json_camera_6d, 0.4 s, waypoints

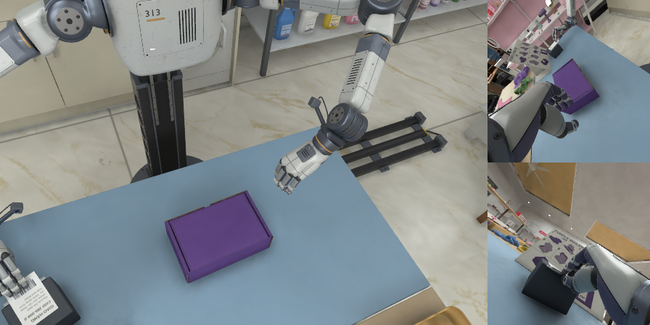R -525 287 913, 55 83 9, 42 -18 -89, 0, tips 15 40 124, 21 53 126, 4 54 125, -13 51 122, -28 50 110. L 120 40 1026, -9 57 82, 89 -32 32, 32, tips 14 -24 125, 21 -70 126, 4 -71 126, -12 -71 121, -28 -73 109. Base. Camera 1856, 9 -57 -81
{"right": {"position": [-0.525, 0.287, 0.913], "rotation": [0.720, -0.527, 0.452, 0.423, -0.184, -0.887], "gripper": 0.000, "thumb": [0.015, 0.040, 0.124], "index": [0.021, 0.053, 0.126], "middle": [0.004, 0.054, 0.125], "ring": [-0.013, 0.051, 0.122], "little": [-0.028, 0.050, 0.110]}, "left": {"position": [0.120, 0.040, 1.026], "rotation": [-0.444, -0.759, 0.477, 0.891, -0.318, 0.324], "gripper": 0.032, "thumb": [0.014, -0.024, 0.125], "index": [0.021, -0.070, 0.126], "middle": [0.004, -0.071, 0.126], "ring": [-0.012, -0.071, 0.121], "little": [-0.028, -0.073, 0.109]}, "base": [0.000, 0.000, 0.000]}

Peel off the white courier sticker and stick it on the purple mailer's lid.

{"right": {"position": [-0.524, 0.278, 0.899], "rotation": [0.719, -0.529, 0.450, 0.424, -0.179, -0.888], "gripper": 0.000, "thumb": [0.016, 0.050, 0.120], "index": [0.020, 0.044, 0.123], "middle": [0.004, 0.052, 0.124], "ring": [-0.013, 0.048, 0.121], "little": [-0.028, 0.050, 0.110]}, "left": {"position": [0.120, 0.040, 1.026], "rotation": [-0.444, -0.759, 0.477, 0.891, -0.318, 0.324], "gripper": 0.032, "thumb": [0.015, -0.024, 0.125], "index": [0.021, -0.070, 0.126], "middle": [0.004, -0.071, 0.126], "ring": [-0.012, -0.071, 0.121], "little": [-0.028, -0.073, 0.109]}, "base": [0.000, 0.000, 0.000]}
